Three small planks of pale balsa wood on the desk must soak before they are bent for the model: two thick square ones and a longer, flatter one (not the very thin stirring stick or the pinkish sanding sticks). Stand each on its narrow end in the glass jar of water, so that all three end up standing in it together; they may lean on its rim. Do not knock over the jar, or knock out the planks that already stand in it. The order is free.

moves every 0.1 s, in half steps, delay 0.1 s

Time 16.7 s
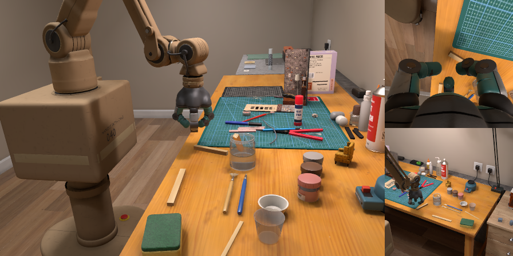C520 R494580468497600499587502451030t500475610i522513610m478513610e443449498

R499508498500502497500
R500502500
hold
hold
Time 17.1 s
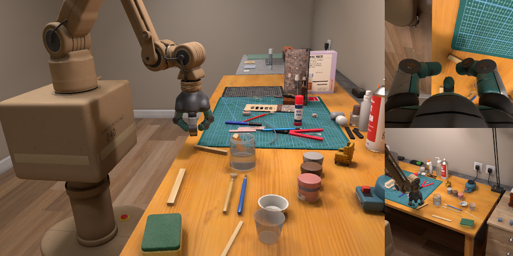C520 R494582468500600500585500448030t500475610i522513610m478513610e444450497

R498514501
R500532503502500499500
R501540502
R500540500
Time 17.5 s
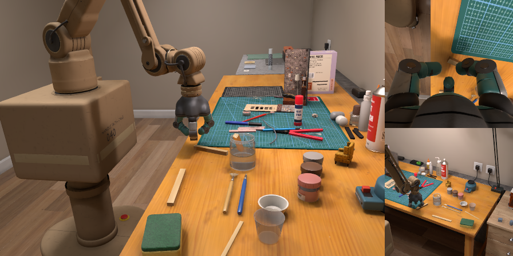C520 R494586468500600500585500448030t500475610i522513610m478513610e446453495

R500534500
R500528500
R500520500
R500512500
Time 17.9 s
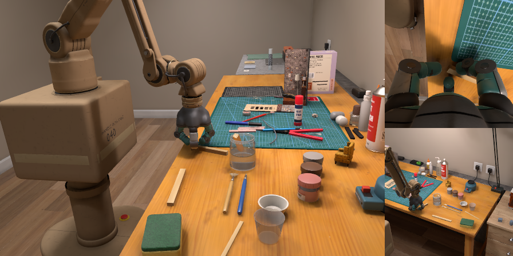C520 R494594468500600500585500448030t500475610i522513610m478513610e450459493

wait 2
R500500500
hold
Rt500502500i498499500m502499500
Rt500505500i495497501m505497500
Rt500505500
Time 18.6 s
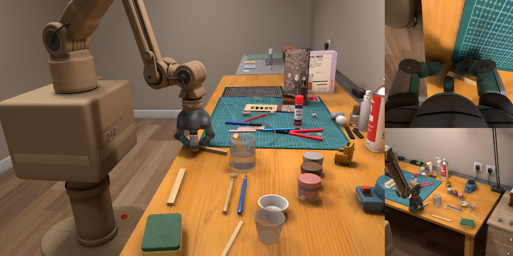C520 R494595468500600500585500448028t500475610i521512610m478512610e451460492

Rt500505500i494497503m506497503
Rt500505500i494496501m506497502
Rt500505500m506497501
Rt500505500i496497499m505497499
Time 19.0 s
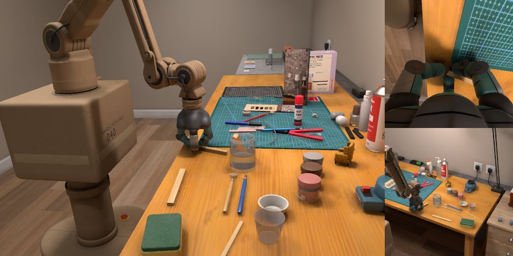C520 R494595468500600500585500448015t500482610i515509612m484509613e451460492

Rt500505500i500500501m501500500
Rt500505500i501500500
Rt500505499m500500499
Rt500505498
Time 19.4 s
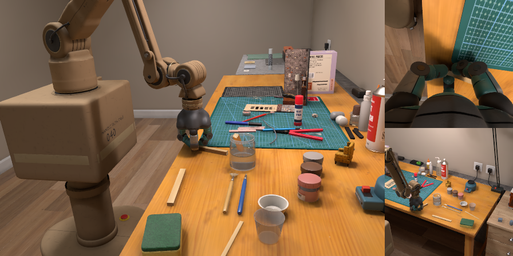C520 R494595468500600500585500448011t500487610i515509613m485509613e451460492

Rt500505498
Rt500501499i497499498m503498498
Rt500501499i495497497m506497496
Rt500502497i493496495m507496494
